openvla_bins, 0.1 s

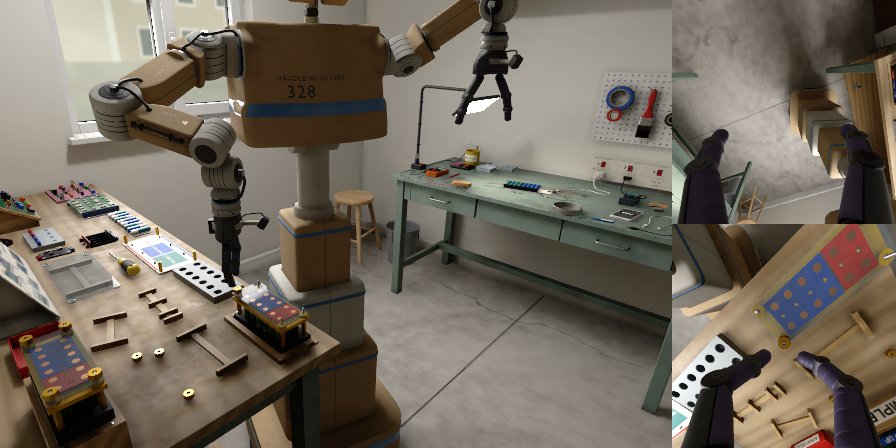R -229 113 941, 0 93 37, 2 37 -93, 30, tips 0 -23 146, 0 23 146. L 355 -256 1006, 0 93 37, -91 15 -38, 126, tips 0 75 146, 0 -74 147. Base. Camera 1371, 0 -93 -36

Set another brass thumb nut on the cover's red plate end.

125 128 125 128 115 123 60 128 128 128 128 128 128 128 128 128 128 128 128 255 128 128 128 128 128 128 128 128 128
